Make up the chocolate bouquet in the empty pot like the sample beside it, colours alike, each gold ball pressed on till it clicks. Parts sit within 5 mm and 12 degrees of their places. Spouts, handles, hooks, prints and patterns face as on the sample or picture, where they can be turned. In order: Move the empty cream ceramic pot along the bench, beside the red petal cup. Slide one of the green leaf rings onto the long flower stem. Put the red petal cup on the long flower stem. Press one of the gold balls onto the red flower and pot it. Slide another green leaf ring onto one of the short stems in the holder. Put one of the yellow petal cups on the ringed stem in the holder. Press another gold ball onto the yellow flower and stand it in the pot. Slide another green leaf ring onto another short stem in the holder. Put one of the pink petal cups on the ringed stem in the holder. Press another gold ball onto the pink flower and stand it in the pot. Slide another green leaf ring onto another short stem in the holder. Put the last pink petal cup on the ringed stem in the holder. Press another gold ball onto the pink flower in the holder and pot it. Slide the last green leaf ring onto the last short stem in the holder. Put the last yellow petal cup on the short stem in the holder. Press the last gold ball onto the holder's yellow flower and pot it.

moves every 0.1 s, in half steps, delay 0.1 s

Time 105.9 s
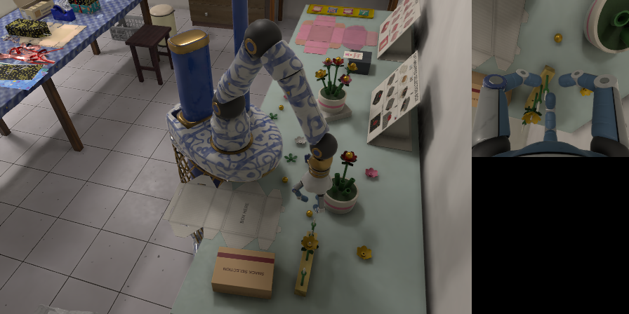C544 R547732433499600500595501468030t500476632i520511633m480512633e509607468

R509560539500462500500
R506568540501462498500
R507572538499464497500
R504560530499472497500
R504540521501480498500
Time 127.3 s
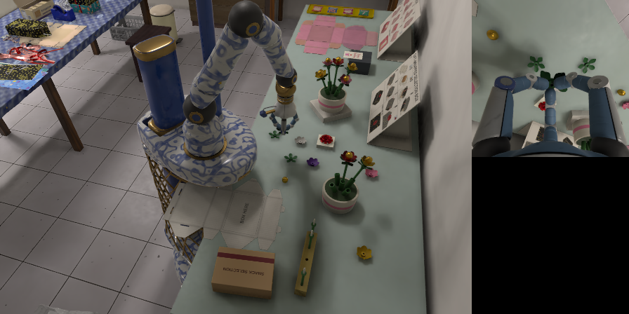C544 R535734523501600501516499599010t500488632i513508632m490506632e499605495

R510482393497508501500
R510486393500508500500
R511486391500508500500
R511486391498506499500
R510486393497506501500
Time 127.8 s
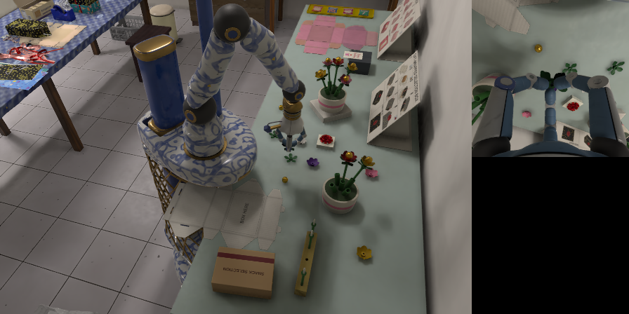C544 R537729494500600501523499597010t500488632i513508632m490506632e490602483

R510488393497508501500t500502499m505498496
R511488391498508499500
R511488391498508499500
R509488392498508499500
R510488393498506499500
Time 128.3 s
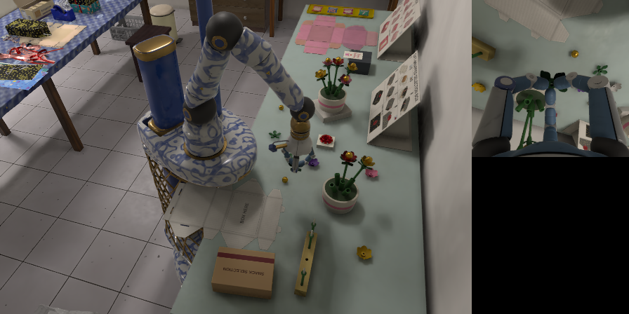C544 R539726465500600501529499596010t500488632i513507632m490506632e485602473

R510486393497506501500
R510486393499508502500
R511488391498508499500
R511492391498508499500
R510496393498508499500
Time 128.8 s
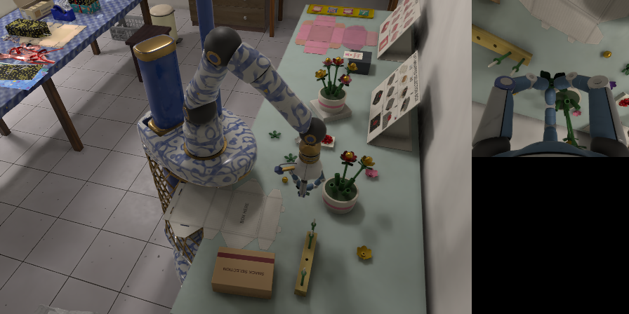C544 R541723436500600500535500594010t500488632i513507632m490506632e484607461

R510504395498506499500
R511516397498506499500
R510522415498506499500
R505522443
R502514470498502499500
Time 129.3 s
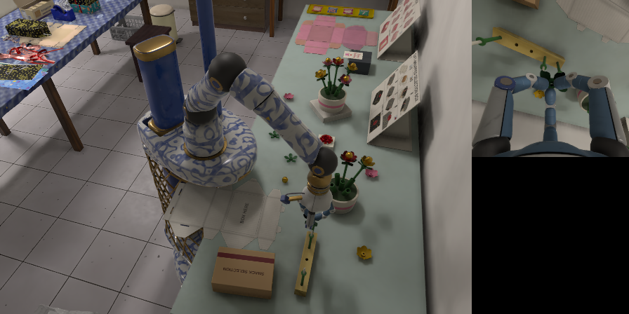C544 R543726410500600500541500591010t500488632i513508632m490506632e486616447

R500506489
hold
hold
hold
hold
hold
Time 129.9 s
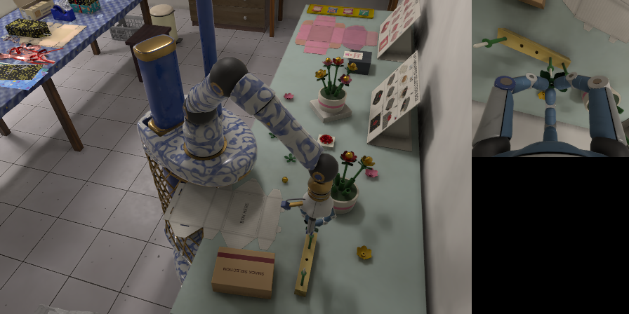C544 R543727408500600500541500591010t500488632i513508632m490506632e487618445

R502498501
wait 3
R500512500499500502500
R501522498497500503500
R503526499497500503500
R500522500
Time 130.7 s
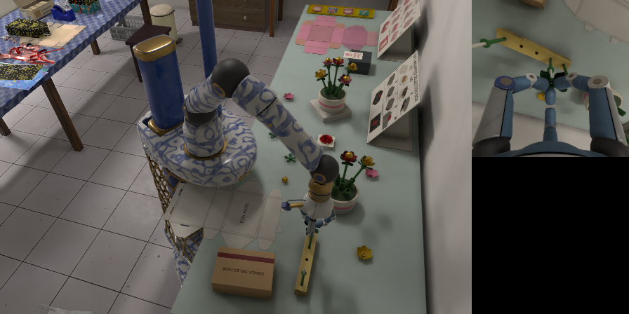C544 R543729408499600499541502591010t500488632i513508632m490506632e489619445

R498518499
R500516500
R500520500
R500526500
R500528500
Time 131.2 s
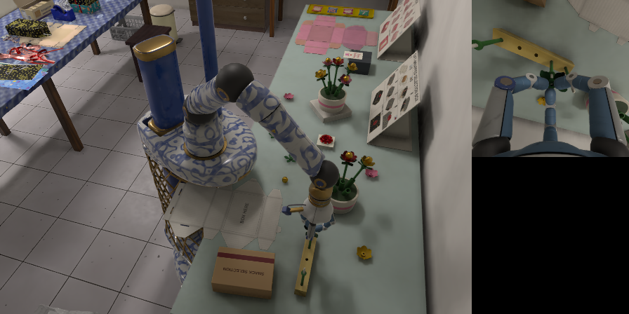C544 R544735408498600498541502591010t500488632i513508632m490506632e491622443

R500524500i497498498m504498497
Rt500501499i499499499m501499499
R498504499t500499500i501500500m499500500
Rt500498500i501501500m499501500
R500500500t500497500i502501500m498501500
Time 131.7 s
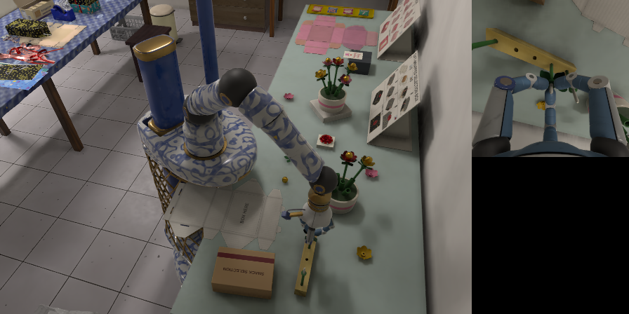C544 R543740408498600498541503591010t500488632i513508632m490506631e492624442

Rt500496500i503502500m497502500
Rt500496500m496502500
hold
R500496500
R500484500
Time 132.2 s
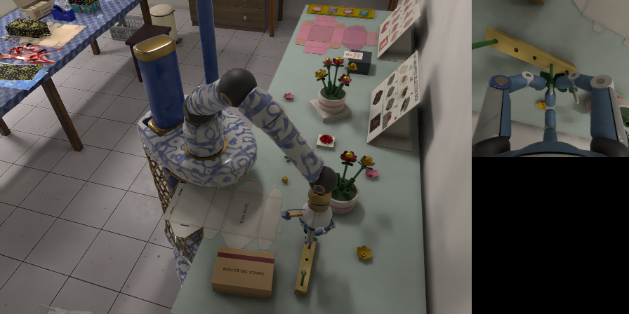C544 R544740408498600498541503591018t500483632i516509632m486508631e492624442

R502466501t500497501i503501501m497502501
R509448510500502500500t500491501i508504501m492505501
R520436524500504500500t500486500i512507502m488507501
R539432546500506500500t500489500i509505501m490506501
R551436562500508500500i505503500
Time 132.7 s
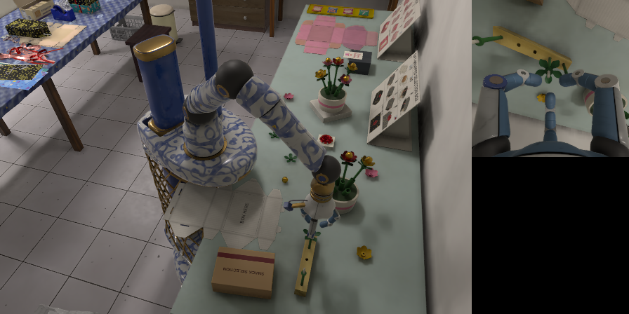C544 R546729410499600498543503590035t500474633i523513633m479512632e490619446

R559440570502510501500m497502500
R561440571502510501500
R559440570500508500500
R560440568500508500500
R560440568503510499500
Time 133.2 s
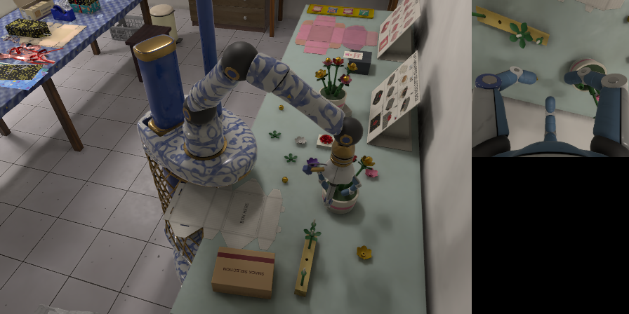C544 R561713427498600498550503587048t500468633i528516633m472516633e495614457

R561440571503510499500
R561442571501510498500
R562448573500510500500
R564462577500510500500
R568480578501510498500
